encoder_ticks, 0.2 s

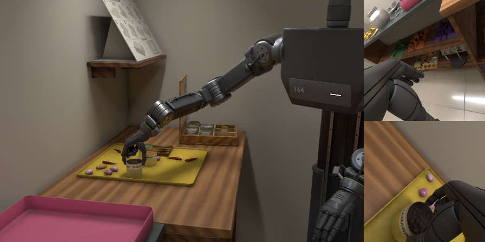R joints -11 56 1 102 22 -66 63, 434 -503 55, 0 0 -100, 70 -71 0, 33, tips 13 7 104, 12 70 105, 5 37 58, -8 34 52, -17 33 47. L joints -7 53 -58 135 -16 -67 68, 268 149 3, 0 0 -100, -98 18 0, 81, tips 13 10 103, 18 -89 104, 3 -90 105, -11 -90 102, -24 -88 86. Torso joints 832. Base. Camera 1141 583 521, -63 -74 -24, -76 65 0
1922,2686,2055,3204,2301,1295,2766,33,13,7,104,12,70,105,5,37,58,-8,34,52,-17,33,47,1970,2657,1383,3582,1869,1290,2818,81,13,10,103,18,-89,104,3,-90,105,-11,-90,102,-24,-88,86,832,0,0,2048

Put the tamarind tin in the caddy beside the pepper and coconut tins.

1898,2718,2100,3252,2338,1256,2766,19,14,24,103,14,54,104,5,37,56,-8,34,50,-17,33,45,1970,2657,1383,3582,1868,1290,2819,81,13,10,103,18,-89,104,3,-89,105,-11,-90,102,-24,-88,86,832,0,0,2048
